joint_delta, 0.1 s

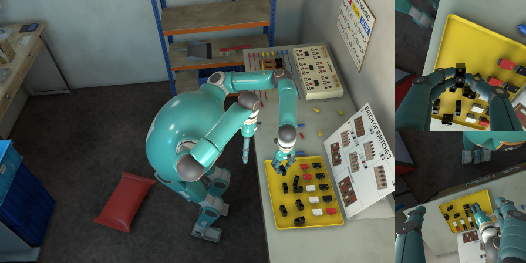R joints 8 139 67 105 -35 104 152, 320 -190 1153, 0 0 -100, 0 100 0, 126, tips 0 -75 146, 12 74 147, -12 74 147. L joints 136 29 -89 86 -69 80 119, 455 -97 907, 0 -1 -100, 82 57 -1, 15, tips 0 16 145, 12 -16 146, -12 -16 146. Torso joints 368. Base. Camera 484 -1022 2188, -28 62 -74, 95 28 -12

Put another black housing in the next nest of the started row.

R499501500501500499500500 L492615490629496484569485t500495498i500505498m500505498 B500500500
